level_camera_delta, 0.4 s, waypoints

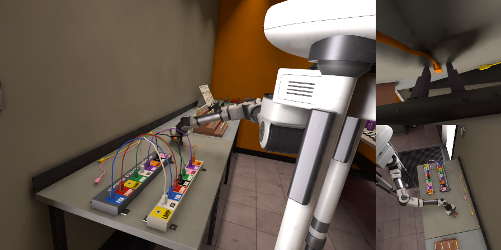R -47 432 1207, -28 64 72, -93 1 -37, 32. Base. Camera 449, 2 27 96, 100 -8 0

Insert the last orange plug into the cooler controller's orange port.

R500500500500500500468 B500500500
